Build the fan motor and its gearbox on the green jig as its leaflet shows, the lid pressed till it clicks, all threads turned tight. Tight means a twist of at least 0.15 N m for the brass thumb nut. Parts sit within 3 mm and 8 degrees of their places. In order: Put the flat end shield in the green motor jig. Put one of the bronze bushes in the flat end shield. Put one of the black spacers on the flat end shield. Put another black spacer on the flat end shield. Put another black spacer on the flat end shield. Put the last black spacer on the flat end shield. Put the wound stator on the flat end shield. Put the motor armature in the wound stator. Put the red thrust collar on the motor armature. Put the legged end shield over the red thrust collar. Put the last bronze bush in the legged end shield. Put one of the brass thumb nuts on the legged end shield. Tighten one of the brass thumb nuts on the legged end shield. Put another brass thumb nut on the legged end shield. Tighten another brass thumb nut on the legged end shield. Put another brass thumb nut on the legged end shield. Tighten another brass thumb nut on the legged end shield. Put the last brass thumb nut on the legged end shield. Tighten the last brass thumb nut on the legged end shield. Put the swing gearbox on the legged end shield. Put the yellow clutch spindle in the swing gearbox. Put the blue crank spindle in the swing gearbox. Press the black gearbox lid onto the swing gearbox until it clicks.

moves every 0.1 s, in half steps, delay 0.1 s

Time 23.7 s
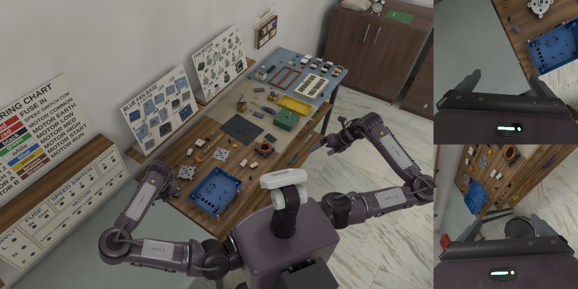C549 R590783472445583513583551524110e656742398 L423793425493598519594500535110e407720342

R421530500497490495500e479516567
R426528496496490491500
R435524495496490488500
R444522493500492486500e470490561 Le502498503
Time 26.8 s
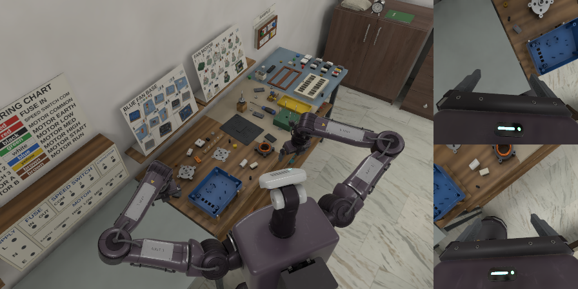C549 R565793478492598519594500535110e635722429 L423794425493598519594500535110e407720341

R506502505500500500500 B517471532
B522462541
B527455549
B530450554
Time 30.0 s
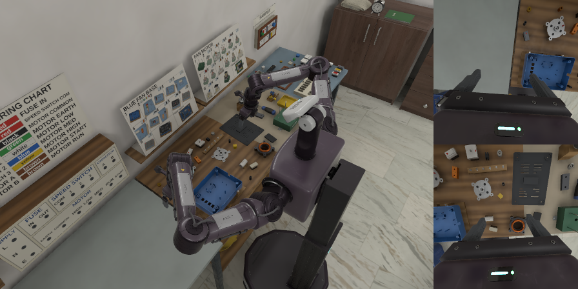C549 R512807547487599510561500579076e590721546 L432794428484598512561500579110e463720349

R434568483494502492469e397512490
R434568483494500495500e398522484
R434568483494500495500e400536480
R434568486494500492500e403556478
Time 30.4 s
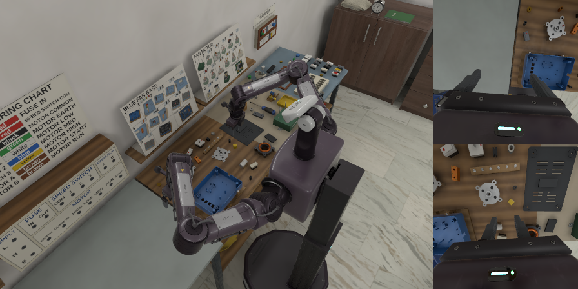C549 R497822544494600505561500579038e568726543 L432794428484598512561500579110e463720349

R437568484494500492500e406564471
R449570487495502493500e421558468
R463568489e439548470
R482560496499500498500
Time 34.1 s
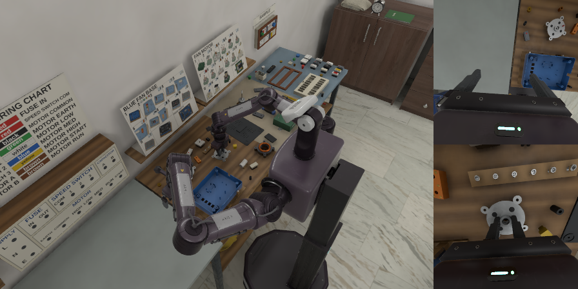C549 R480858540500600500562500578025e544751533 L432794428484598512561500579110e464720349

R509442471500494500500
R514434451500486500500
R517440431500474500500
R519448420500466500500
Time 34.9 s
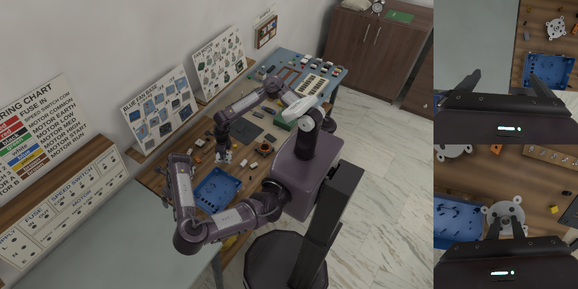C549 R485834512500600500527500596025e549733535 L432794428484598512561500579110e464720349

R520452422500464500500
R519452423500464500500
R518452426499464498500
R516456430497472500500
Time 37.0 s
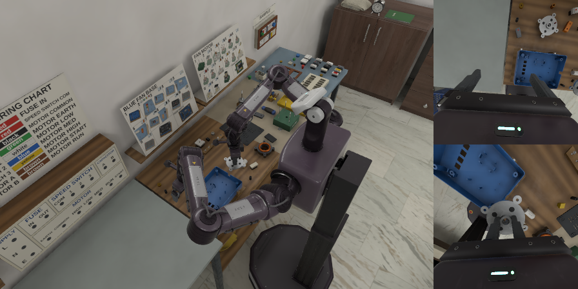C549 R502817494500600500488500599025e556723542 L445794438484598512559500581110e480719361

B494448510
B493443511
B493439512
B492437513
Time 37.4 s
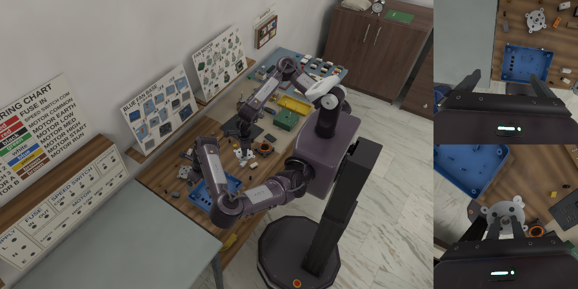C549 R516817509500600500484500599025e569723560 L461794451483598512556500583110e499720376

B492434513
B492432513
B492430513
B491429513
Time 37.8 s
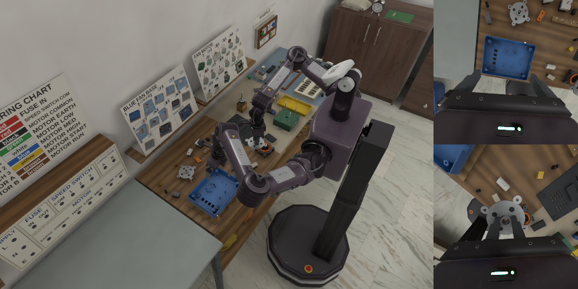C549 R533817528500600500480500598025e584723581 L480794467483598511553500585110e522720394

B491428514
B492428514
B492429514
B492431514
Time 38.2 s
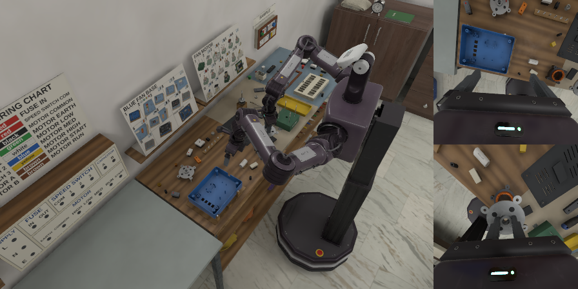C549 R550817550500600500476500597025e599723604 L501793487482598510549500587110e545720415

B492433513
B492435512
B492438512
B493441512
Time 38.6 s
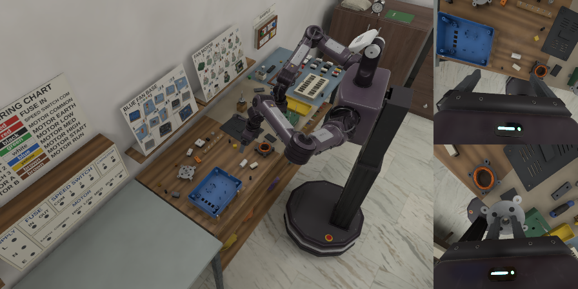C549 R566817570500600500473500596025e612723626 L518794505482598509546500589110e565720435

B493445511
B494450509
B495455508
B495461508
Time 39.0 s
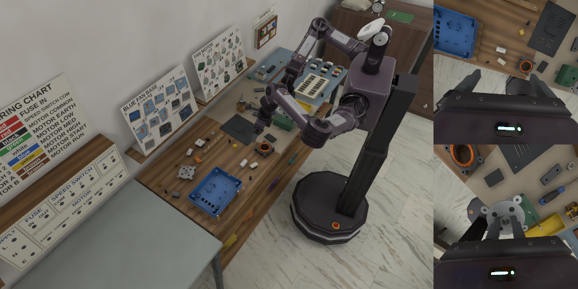C549 R578817587500600499470501595025e622723644 L532793521481598509543500590110e580720451

B495466507
B496472506
B498477504
B498484503
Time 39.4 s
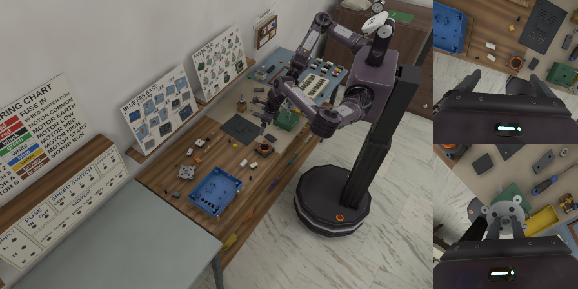C549 R584817596500600499468501595025e626723652 L540794529481598508541500591110e588720459

B499490502
hold
hold
hold
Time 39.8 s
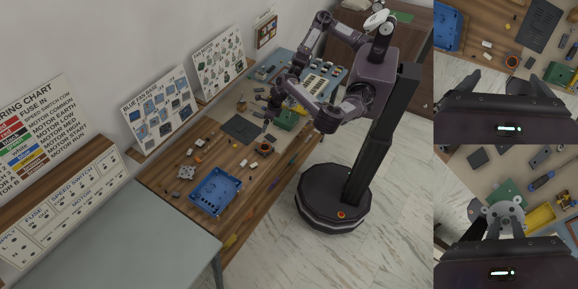C549 R586817600500600499467501594025e628723656 L542793533481598508541500591110e591720463

R502494499500496500500
R501490502500488500500
R498488501500480500500
R497490500500474500500
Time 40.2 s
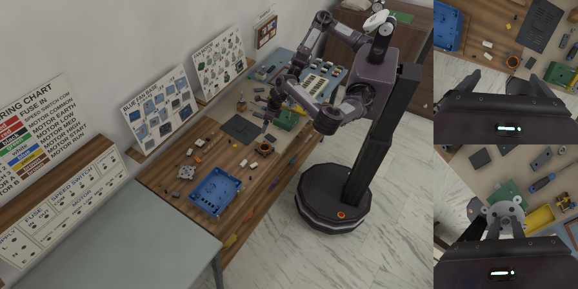C549 R585816599500600500463500593025e628722655 L542794532481598508541500591110e591720462

R496498498500472500500
R498504497501470502500
R500506500501474502500
R503508500500480500500
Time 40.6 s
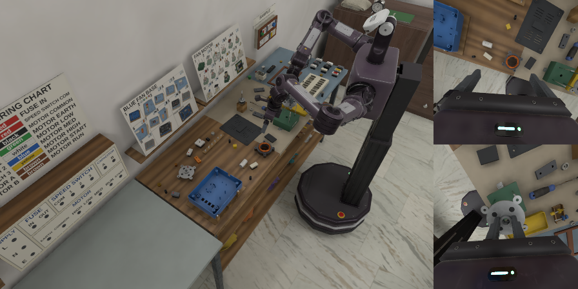C549 R584816599500600500442500582025e627721653 L542794532481598508541500591110e591720463

R504514502
R504518502500496500500
hold
R503502500
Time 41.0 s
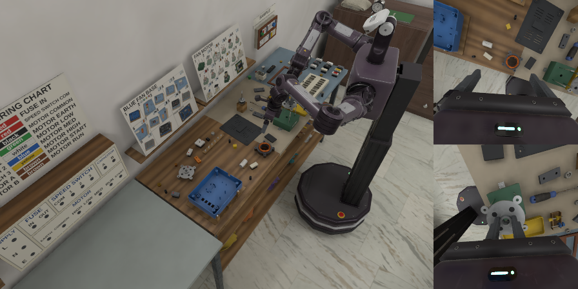C549 R584819599501600500437500578025e626722653 L542794532481598508541500591110e591720463

hold
R503498500
hold
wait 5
R502502503
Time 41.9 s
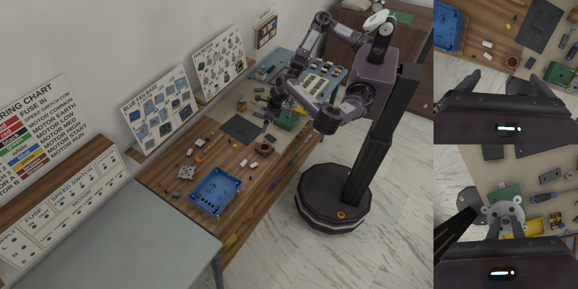C549 R584820599500600500437500577025e626722653 L542794532481598508541500591110e591720463

R503506505
R502510506498500501500
R502510506
R503508505
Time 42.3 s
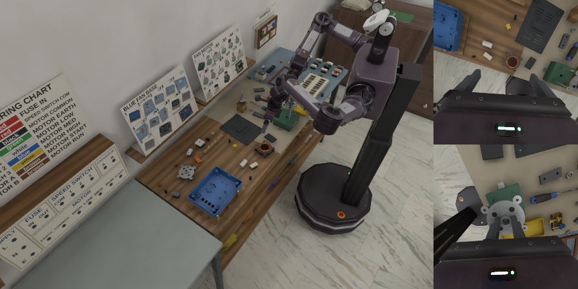C549 R584822600500600500437500577025e626724654 L542794532481598508541500591110e591720463

R502508503
R502508503e497500495
R502508503
R501506502
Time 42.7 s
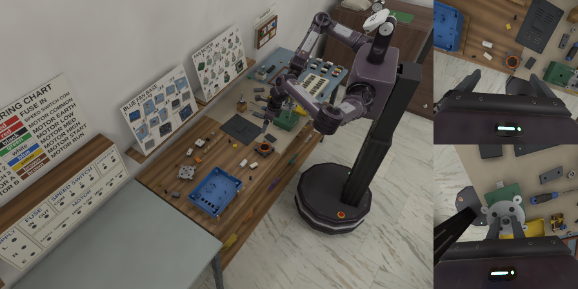C549 R584824600500600500437500577025e626724654 L542794532481598508541500591110e591720463

R503508500
R504510502
R504510502
R503508500
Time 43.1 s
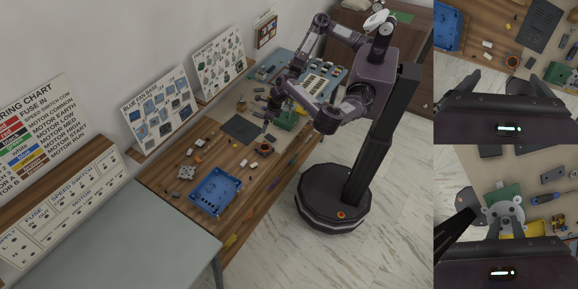C549 R584826600500600500437500577025e625725654 L542794532481598508541500591110e591720463

R503508500
R503510500
hold
hold
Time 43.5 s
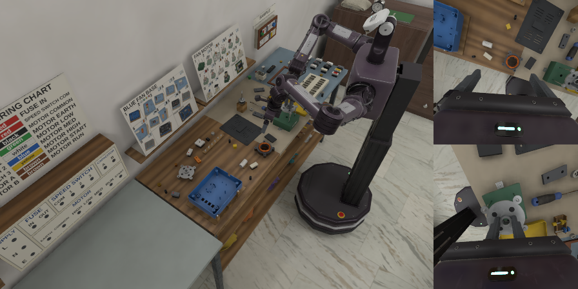C549 R584828600500600500437500577025e625727654 L542794532481598508541500591110e591720463

hold
R503512500
R503526500
R503538500
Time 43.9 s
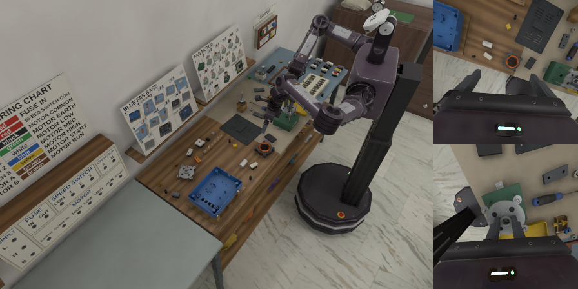C549 R584831600500600500437500577025e624729653 L542794532481598508541500591110e591720463

R501546502
R502550503
R504548502e490524490
R503536500
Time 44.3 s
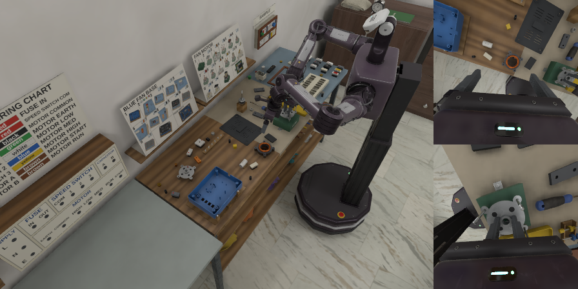C549 R584841600500600500437500577025e623734653 L542794532481598508541500591110e591720463

R503524500
R503516500
R503510500
hold
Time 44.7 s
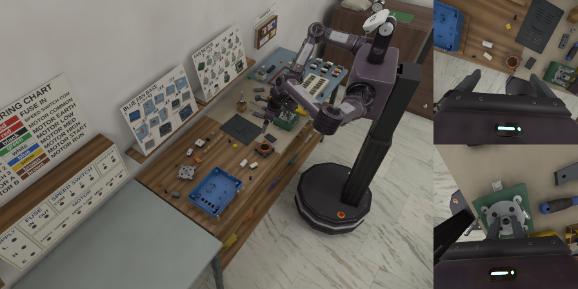C549 R584847600500600500437500577025e621737651 L542794532481598508541500591110e591720463

hold
hold
R503498500500500500510
hold
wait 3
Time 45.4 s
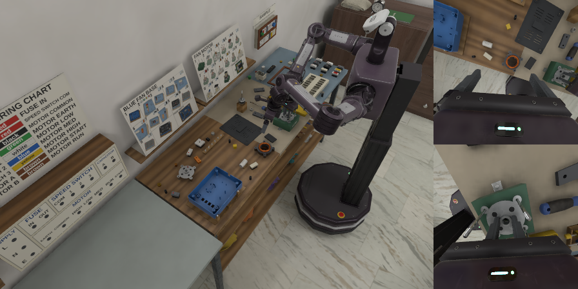C549 R584847600500600500437500577035e621737651 L542794532481598508541500591110e591720463

hold
R504492502
R504476502
R502452503
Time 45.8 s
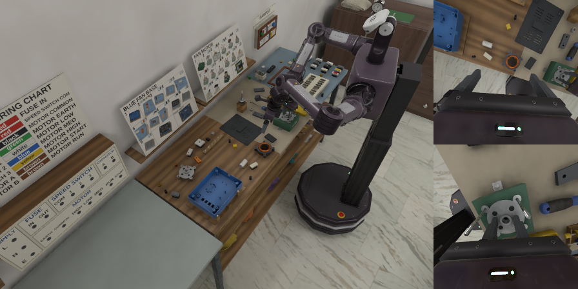C549 R584844600500600500437500577035e622736652 L542794532481598508541500591110e591720463

R505426507501502502500
R507410520500506503500e526446523
R511402536498512501500
R516412557498518501500
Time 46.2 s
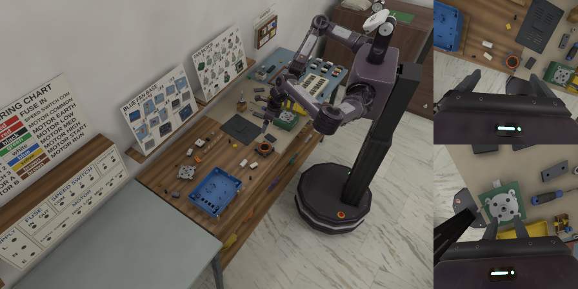C549 R585826604499600500441500580035e628725658 L542794532481598508541500591110e591720463

R521432578498524501500
R526458595498530501500
R527484604498536501500e571500565
R529502607498536504500e573506558
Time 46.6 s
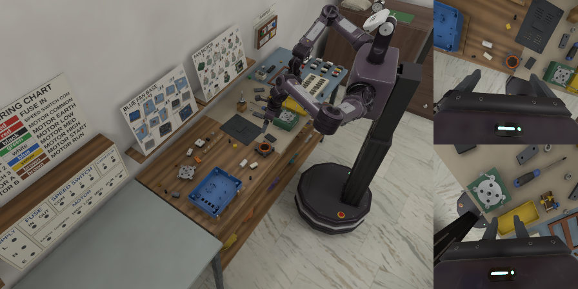C549 R590816624497600499460500592035e644722672 L542794532481598508541500591110e591720463

R529514607498536504500e571516552
R528520605500538503500e571520548
R526522606500538503500
R526522606501536504500
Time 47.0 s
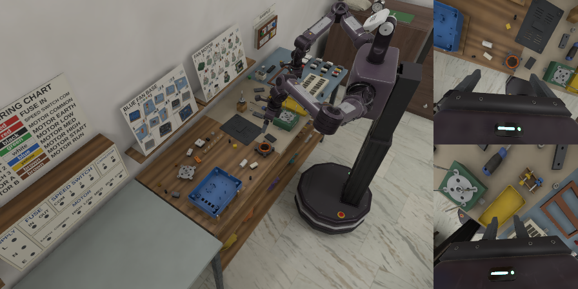C549 R596820647494600499487500599035e661726683 L542794532481598508541500591110e591720462

R529522607501536504500
R529522607501538504500e562522522
R528522608501538504500e555518515
R526522606502536503500
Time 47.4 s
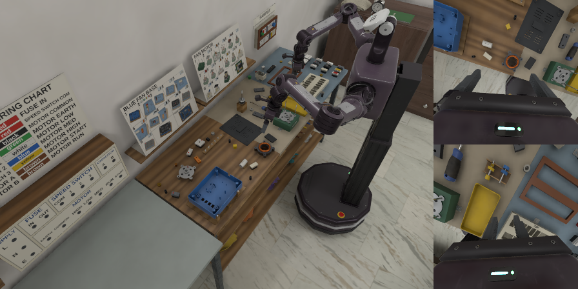C549 R602825671490600501516501599035e676731688 L542794533481598508541500591110e591720462

R526520606502536503500
R526520606502536503500e541536510
R528522605502538503500e532532507
R531524606502538503500e524516503
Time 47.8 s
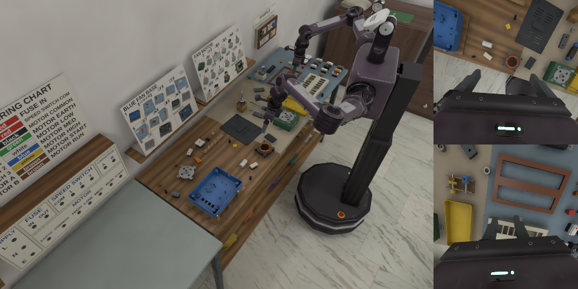C549 R608830694489599505542500591035e686738690 L542793533481598508541500591110e591719463

R526520606503536505500e516512501
R525518605503536505500e508518501
R528520605504536502500
R528520605504534502500
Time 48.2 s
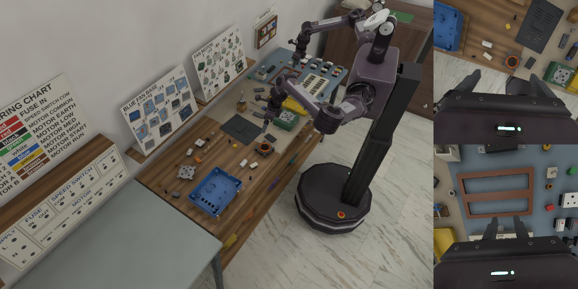C549 R614835715488599509563500578035e689740690 L542794533481598508541500591110e591720463

R527520604505530504500
R527520601502522503500
R527518596501516502500
R520520579503510500500
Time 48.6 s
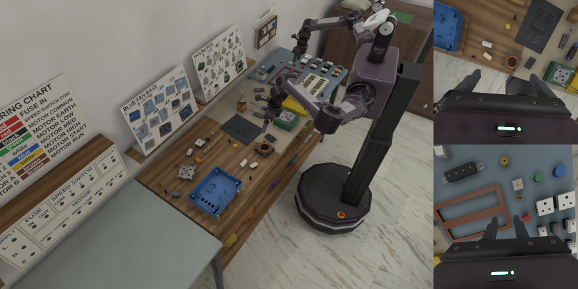C549 R620840738489599512577501563035e686743690 L542793533481598508541500591110e591720463

R514528554503504500500
R508532529503502500500
R504528509
R503516500
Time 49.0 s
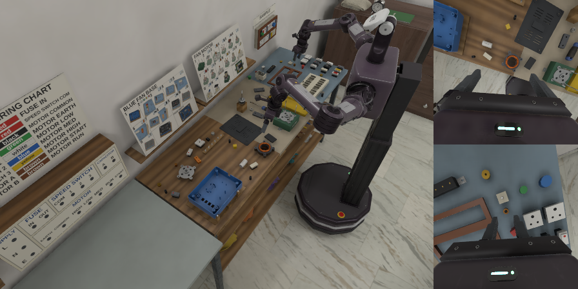C549 R623847749490598514580500560035e679747690 L542794533481598508541500591110e591720463

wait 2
R500498497
hold
R500492497500500500487
R502478496
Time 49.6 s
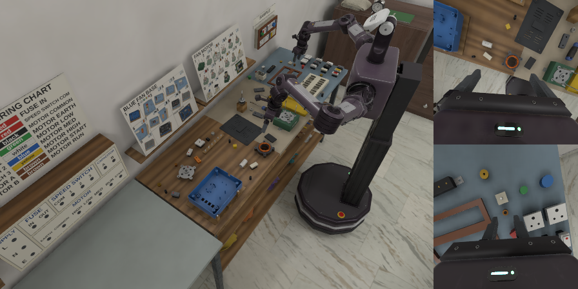C549 R623848749490598514580500560035e678748690 L542793533481598508541500591110e591720462

R497466490500496500500
R487458478500490500500e502474499
R478466466500486500500e500478500
R473484462500482500500
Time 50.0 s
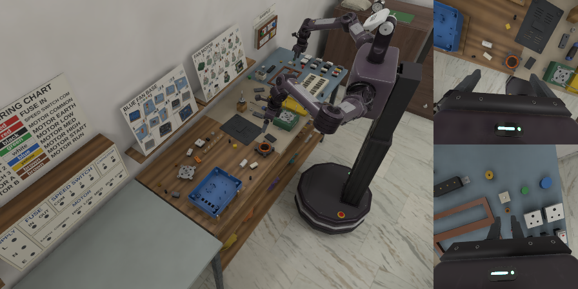C549 R620841746488598514577500564022e681743690 L542793533481598508541500591110e591720463

R476498466500484500500
R480500472500490500500
R490500483
R497498492
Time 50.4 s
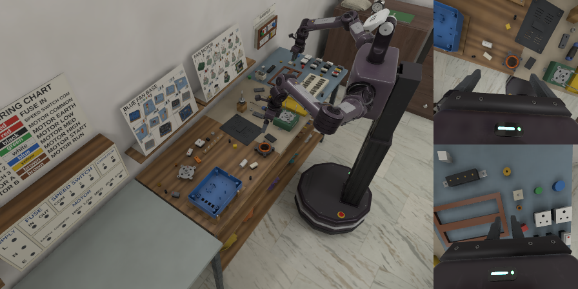C549 R616841740488598513570500571022e680743690 L542794533481598508541500591110e591720463

hold
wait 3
R500498497
R499498496
hold
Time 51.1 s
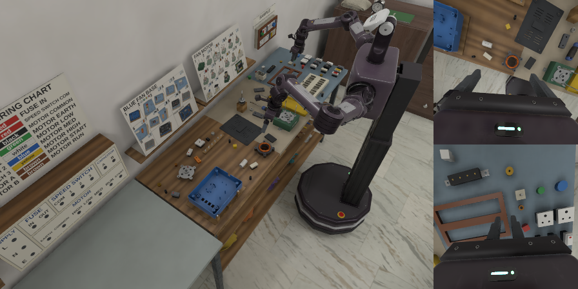C549 R615841739488598512570500571022e680743690 L542793533481598508541500591110e591720463

hold
hold
B499496500
B497486501
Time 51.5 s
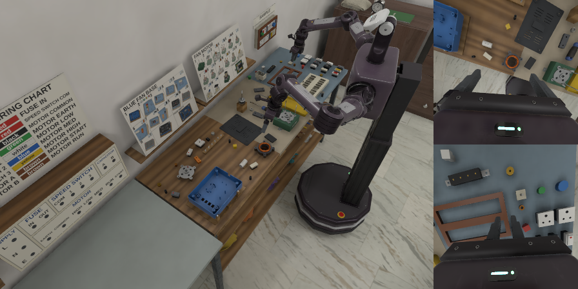C549 R615841739488598513570500571022e680743690 L542794533481598508541500591110e591720463

B493473502
B490461502
B488453502
B487450502
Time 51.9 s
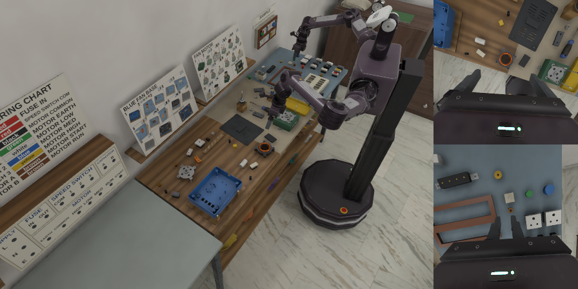C549 R624841752488598513570500572022e689743703 L552793544481598508540500592110e601720475

B487451503
B489458503
B492468502
B495481501
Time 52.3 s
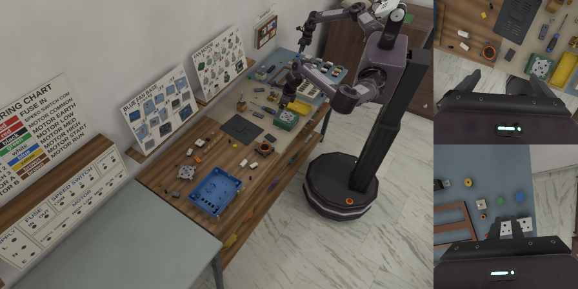C549 R635841767487598512569500572022e700743718 L565793560481598508540501592110e614720489

hold
R500494493
hold
hold
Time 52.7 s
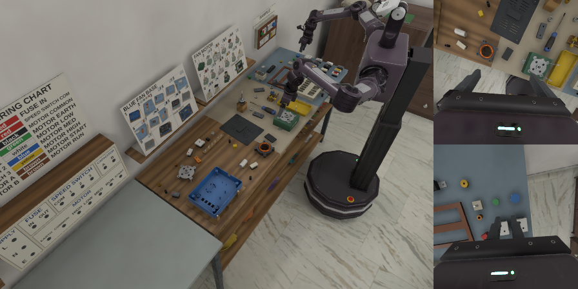C549 R635840767487598513569500572022e701743719 L565794559482598508539500592110e615720490

hold
hold
hold
hold
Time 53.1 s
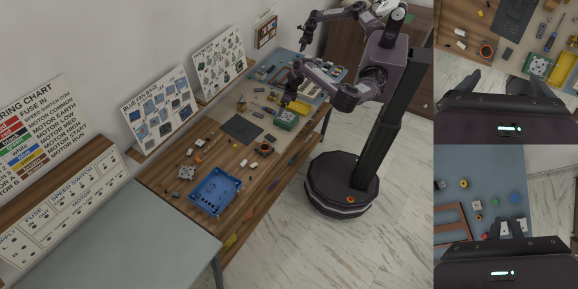C549 R636841768487598512569500572022e701743719 L566793561481598508539500592110e615720491

hold
R494498487
R487500475499498498500
R474500457494494492500
